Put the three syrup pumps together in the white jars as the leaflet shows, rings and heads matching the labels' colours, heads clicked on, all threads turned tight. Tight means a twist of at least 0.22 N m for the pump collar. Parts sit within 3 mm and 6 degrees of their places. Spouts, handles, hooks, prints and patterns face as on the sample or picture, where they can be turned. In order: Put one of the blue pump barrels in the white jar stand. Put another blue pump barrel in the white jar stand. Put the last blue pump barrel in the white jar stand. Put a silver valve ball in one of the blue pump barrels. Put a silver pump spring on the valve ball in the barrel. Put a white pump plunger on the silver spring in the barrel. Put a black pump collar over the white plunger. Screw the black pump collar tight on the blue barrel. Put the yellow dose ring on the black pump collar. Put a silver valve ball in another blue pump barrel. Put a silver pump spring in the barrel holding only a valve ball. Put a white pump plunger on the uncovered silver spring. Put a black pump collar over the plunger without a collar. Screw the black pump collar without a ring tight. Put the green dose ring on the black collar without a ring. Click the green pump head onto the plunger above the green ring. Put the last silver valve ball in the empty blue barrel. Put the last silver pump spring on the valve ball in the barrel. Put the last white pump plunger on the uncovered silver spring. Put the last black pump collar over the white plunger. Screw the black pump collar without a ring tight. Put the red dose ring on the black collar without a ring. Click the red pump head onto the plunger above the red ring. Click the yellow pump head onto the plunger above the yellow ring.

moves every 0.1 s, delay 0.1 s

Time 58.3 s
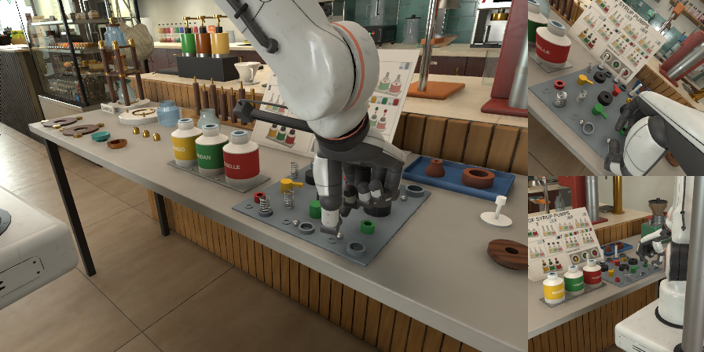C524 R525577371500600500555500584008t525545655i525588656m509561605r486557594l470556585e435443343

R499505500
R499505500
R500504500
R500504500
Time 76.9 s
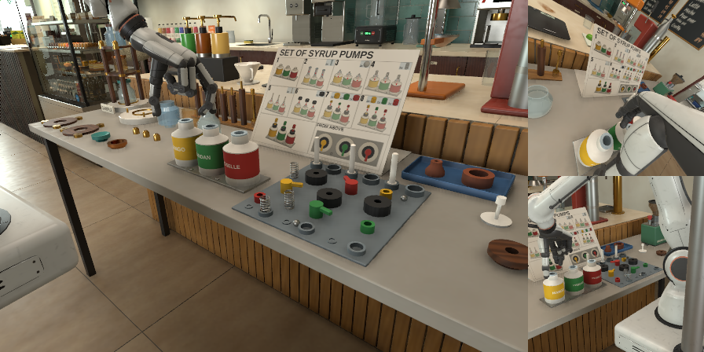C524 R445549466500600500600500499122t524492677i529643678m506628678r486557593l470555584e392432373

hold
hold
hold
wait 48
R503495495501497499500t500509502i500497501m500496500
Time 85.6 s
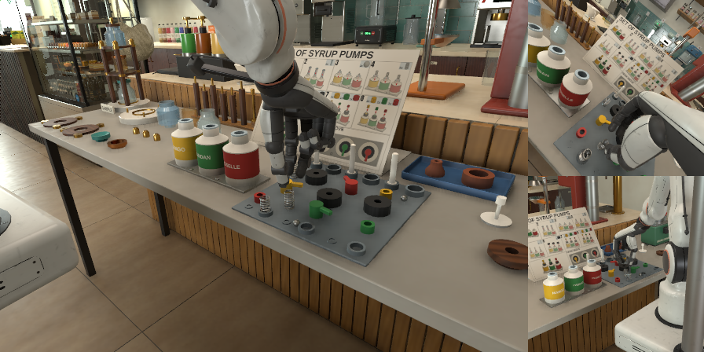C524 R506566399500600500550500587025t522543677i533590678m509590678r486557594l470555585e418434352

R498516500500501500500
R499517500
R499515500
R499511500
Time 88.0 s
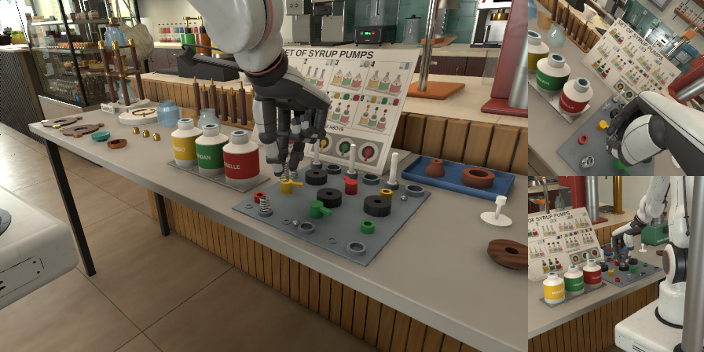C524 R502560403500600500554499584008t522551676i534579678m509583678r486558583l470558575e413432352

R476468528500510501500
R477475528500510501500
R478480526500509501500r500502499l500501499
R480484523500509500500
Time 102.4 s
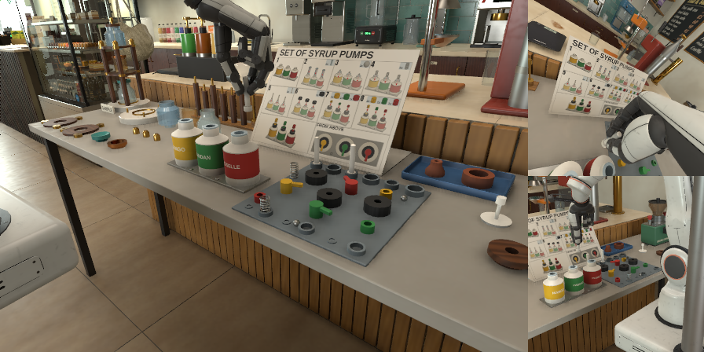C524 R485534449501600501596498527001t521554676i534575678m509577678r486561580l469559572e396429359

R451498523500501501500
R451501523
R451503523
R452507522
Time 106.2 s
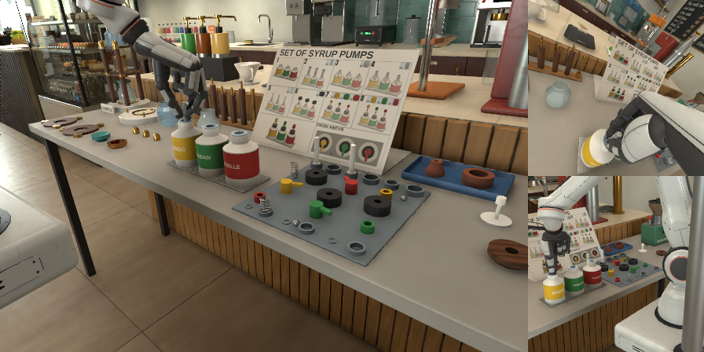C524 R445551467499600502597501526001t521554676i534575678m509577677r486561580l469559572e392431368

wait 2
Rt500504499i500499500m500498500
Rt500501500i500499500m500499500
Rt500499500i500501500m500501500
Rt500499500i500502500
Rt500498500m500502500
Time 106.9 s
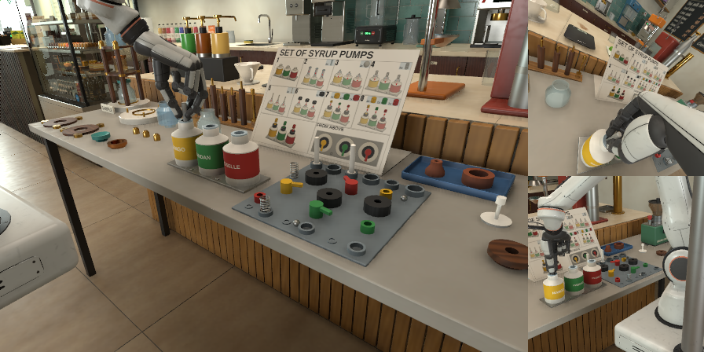C524 R445550467499600502597501526002t521553677i534576678m509577678r486561580l469559572e392431368

Rt500497500i500503500m500503500
Rt500494500i500509500m500508500r500499502l501498503
Rt500496500r500495505l501497504
Ri500505500r500497508l501497508
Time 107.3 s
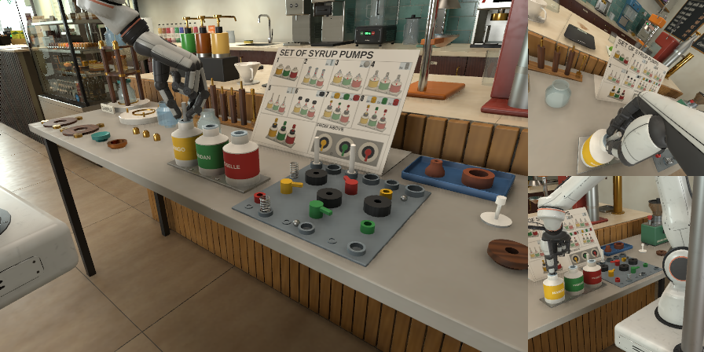C524 R445551467499600502597501526010t521549677i534581678m509581678r486561580l469559573e392431368

Rm500501500r500499505
R500496499t500497500i500503500m500503500r500500503l501499505
R499487500t500491500i500508500m500509500r500500503
R498479500t500486500i500513500m500514500l501500503
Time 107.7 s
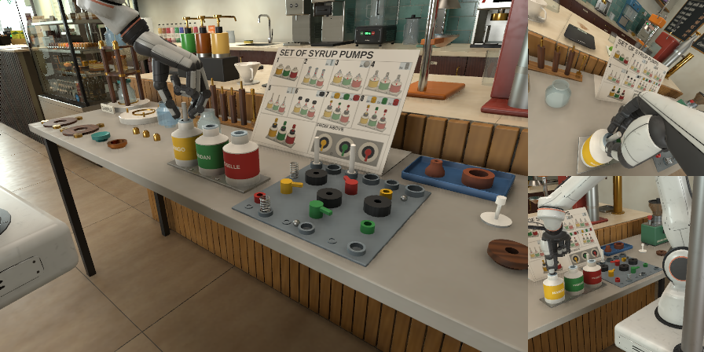C524 R445551467499600502597501526017t521547677i534586678m509586678r486557588l469556580e392431367

R499473499t500483500i500516500m500516500r500500503
R502473497r500500503l500500502
R509480493t500494500r500500503l500500501
R518490485500500500500
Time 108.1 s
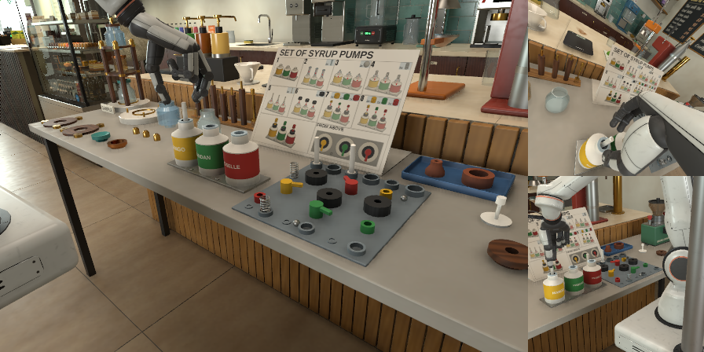C524 R445540467499600502597500526053t521529677i534604678m509604678r486557592l470555584e390429362

R529497477
R537501470500501500500
R540504467500502500500
R541506467500503499500
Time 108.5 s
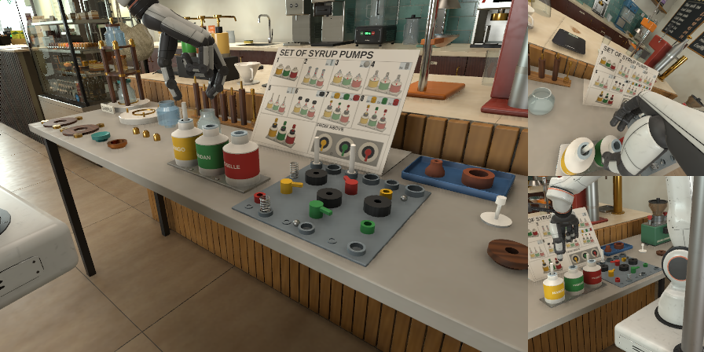C524 R456538458499600502597501525057t521527677i534605678m509605678r486557594l470555585e391429357

R541507467500503499500
R541508467499504499500
R540509467499505499500
R540509468499505498500
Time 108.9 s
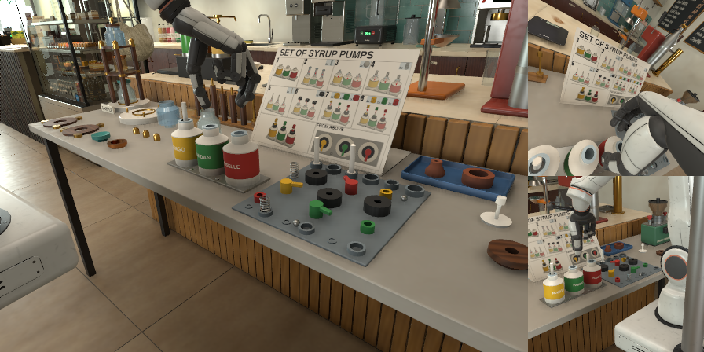C524 R475541445498600502598501521057t521527677i534605678m509605678r486557594l470555585e393429356

R540510468499504498500
R540511468499504499500
R540511467500505499500
R540512467500506498500
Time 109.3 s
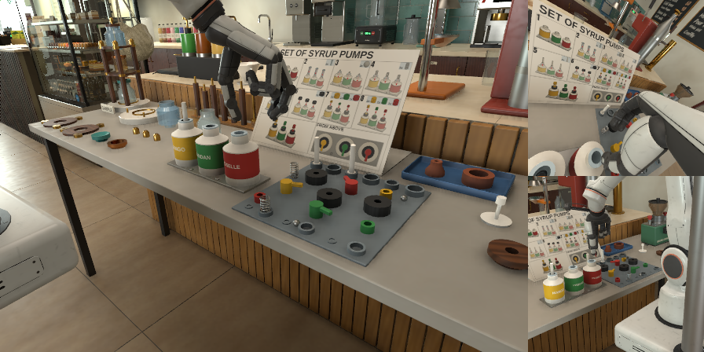C524 R493546432498600501599501515057t521527677i534605678m509605678r486557594l470555585e398429358

R539512469499505498500
R540513468499505499500
R540514468499505499500
R540514468499504498500
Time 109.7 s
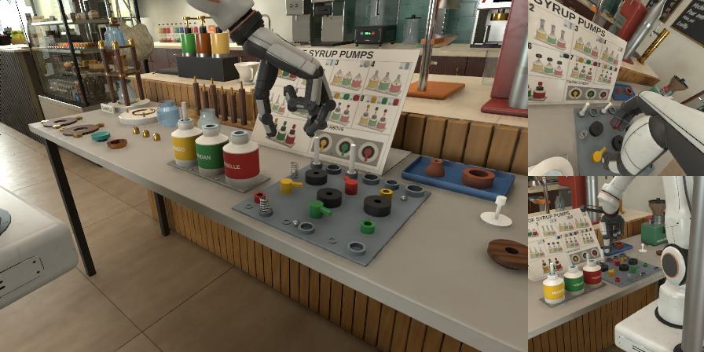C524 R509550420499600501600501509057t521527677i534605678m509606678r486557594l470555585e407432360

R539515469499504498500
R539517469
R539519469499503499500
R537520470
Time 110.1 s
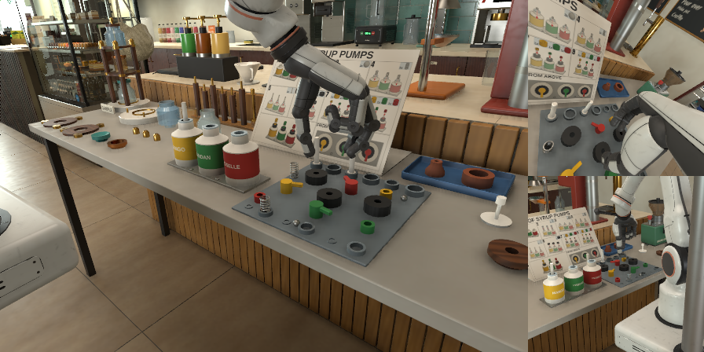C524 R529558406499600500600501503057t521527677i534605678m509606678r486557594l470555585e419436362

R533522474500502498500
R527522478
R517519486
R509514493
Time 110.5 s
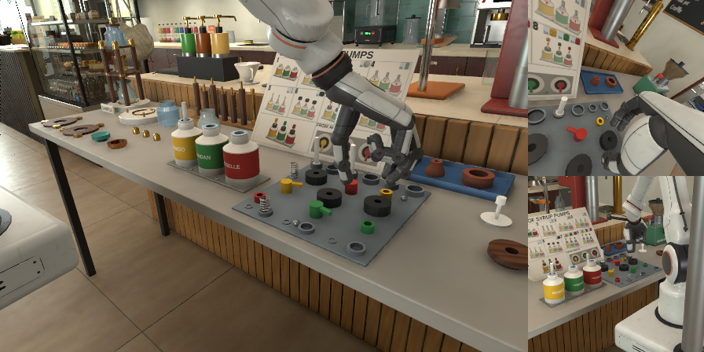C524 R543568395499600500600501500057t521527677i534605678m509606678r486557594l470555585e432442362

hold
R500500500
hold
hold
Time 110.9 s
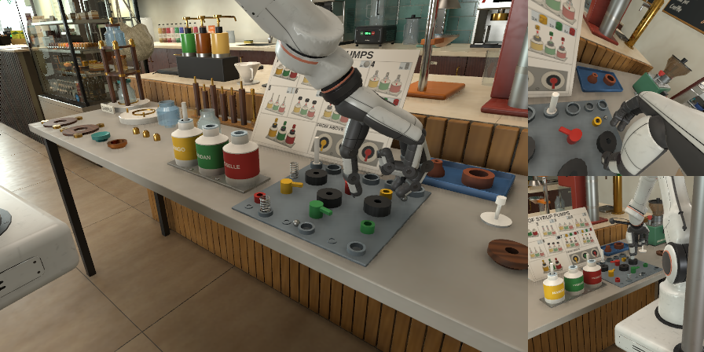C524 R546572393500600500600500500057t521527677i534605678m509606678r486557594l470555585e435444362

R500506499
R501513499500501500500
R501516499
R500513500t500505500i500496500m500497500
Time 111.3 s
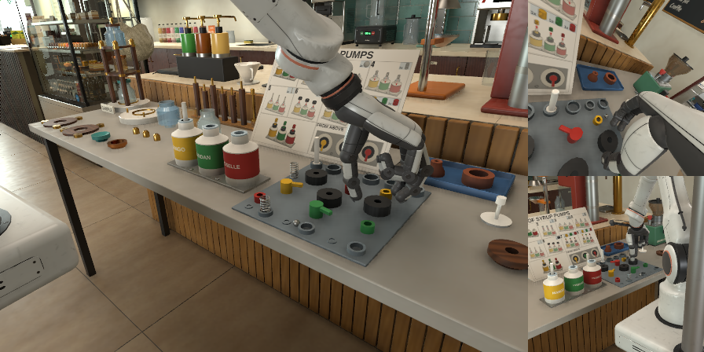C524 R546575393500600500600500499057t521527677i534605678m509606678r486557594l470555585e437446362

R499507500t500507500i500494500m500495500
Ri500494500m500495500
Rt500505500i500494500m500495500
Rt500504500i500494500m500495500
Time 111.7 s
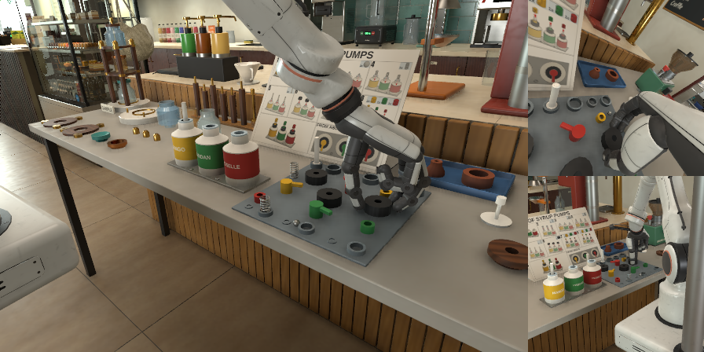C524 R547579393500600500600500499046t521533677i534600678m509601678r486557594l470555585e439447363

Rt500499500i500497500m500495500
Rt501505499i499497499m500498499r500500499
Rt501512497i499495498m500497498r500500496l501501497
R498498500t501518496i499493498m500496498l501501496
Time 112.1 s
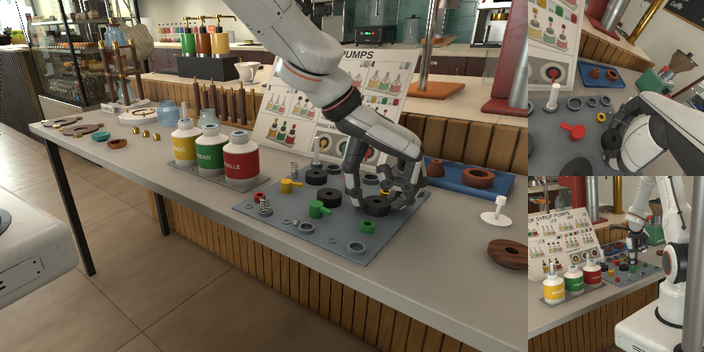C524 R547579393500600500600500499043t521533677i534596678m509597678r486557593l470555585e439447363

R496491502m499495498r500500496
R493482505500499500500i499492498m499493498r500500496l501501496
R483474512500495500500r500500496
R474472519500491500500r500501496l501501497
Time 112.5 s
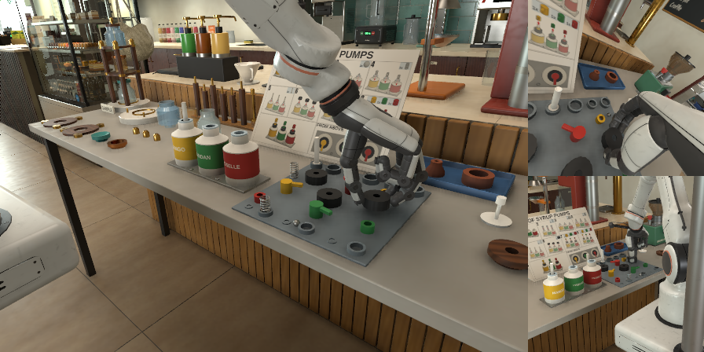C524 R545575394500600500600500500040t521536676i534596678m509598677r486557588l470556580e436445363

R472474521500488500500r500501496l500501497
R473480520500485500500
R474484519500484501500t502515497r499501496l500501497
R478487516501485501500
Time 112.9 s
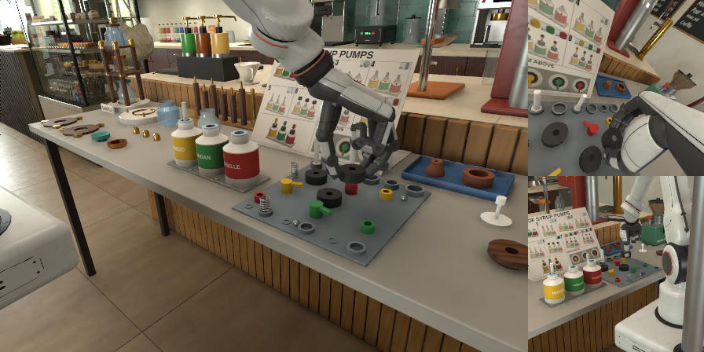C524 R534565402501600500599499517040t521535676i534596678m508598677r486558583l470558576e425438361

R483491513501487501500r499501497l500501497
R485492511501487501500r500502498
R484492511500487501500
R484491512501486501500
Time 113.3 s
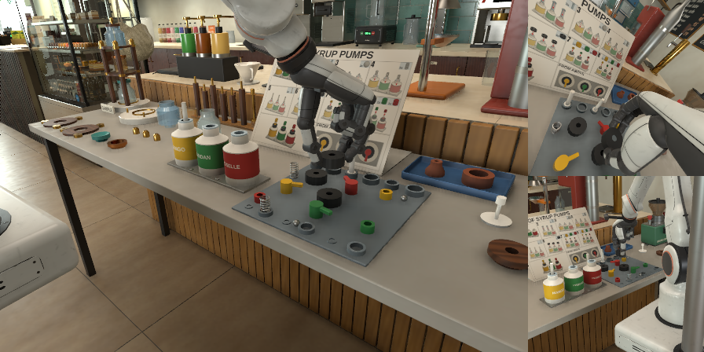C524 R526560408501600500593499537040t521535676i534596678m508598677r486559580l469559572e419435359

R485491512501485501500
R485490512501484501500
R484491512501484501500
R483491513501482501500
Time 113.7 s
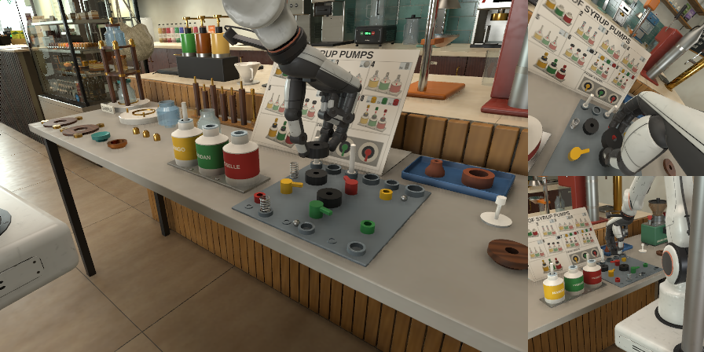C524 R519556413501600499582500557040t521535676i534596678m508598677r486560579l469559572e416434358

R479489516501477501500
R476487518501472501500
R475487519501470501500
R474487520501468501500
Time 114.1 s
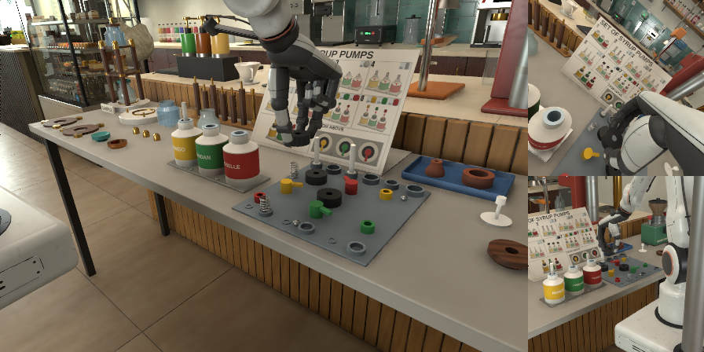C524 R512553418501600499563500578040t521535676i534596678m508598677r486560579l469559572e413433357

R474488520501468501500
R475489519500469502500
R474490520500468502500
R473490520500468502500
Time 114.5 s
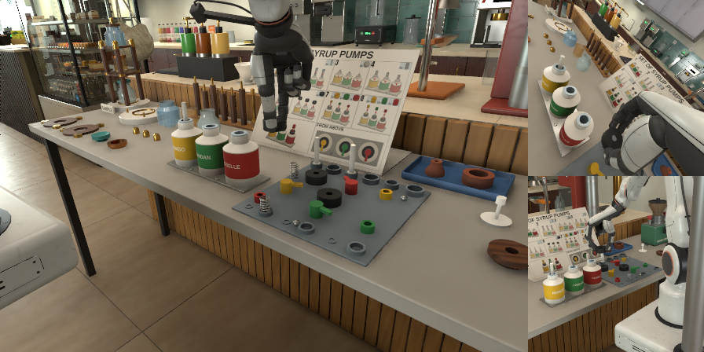C524 R499547428501600500514500599040t521535676i534596678m508598677r486560579l469559572e415434358

R473489520500468502500
R473490520500469502500
R472490521500468502500
R471490522500468502500
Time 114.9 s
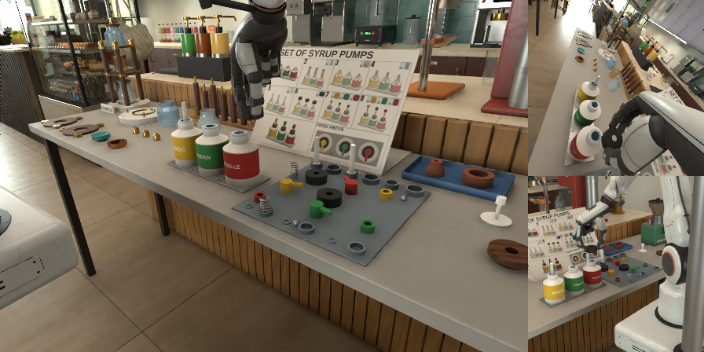C524 R487542436501600500467500594040t521535676i534596678m508598677r486560579l469559572e419436363

R469490523500468502500
R467490525499469502500
R464490528499469502500
R461490530499471501500
